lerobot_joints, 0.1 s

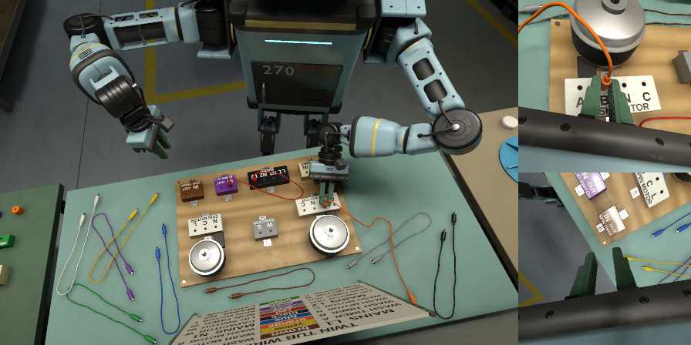R joints 116 73 -93 117 -75 91 -46, 378 -339 237, 0 15 -99, 100 1 0, 23. L joints 96 28 -125 131 14 -90 -57, 405 123 50, 77 1 -64, 3 -100 1, 12. Torso joints 501. Base. Camera 786 5 916, -47 -10 -88, -12 99 -5
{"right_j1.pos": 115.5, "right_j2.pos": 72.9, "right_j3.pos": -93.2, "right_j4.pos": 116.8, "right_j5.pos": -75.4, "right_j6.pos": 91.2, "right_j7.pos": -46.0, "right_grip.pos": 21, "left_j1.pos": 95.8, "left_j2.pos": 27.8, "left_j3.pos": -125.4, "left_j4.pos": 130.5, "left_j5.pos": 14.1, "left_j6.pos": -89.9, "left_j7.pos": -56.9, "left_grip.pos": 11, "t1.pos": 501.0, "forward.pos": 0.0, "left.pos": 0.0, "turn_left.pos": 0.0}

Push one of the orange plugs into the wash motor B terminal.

{"right_j1.pos": 115.8, "right_j2.pos": 73.1, "right_j3.pos": -93.0, "right_j4.pos": 117.0, "right_j5.pos": -75.3, "right_j6.pos": 91.4, "right_j7.pos": -45.9, "right_grip.pos": 21, "left_j1.pos": 96.3, "left_j2.pos": 28.1, "left_j3.pos": -124.9, "left_j4.pos": 130.9, "left_j5.pos": 15.6, "left_j6.pos": -89.3, "left_j7.pos": -57.4, "left_grip.pos": 20, "t1.pos": 500.4, "forward.pos": 0.2, "left.pos": 0.0, "turn_left.pos": 0.0}
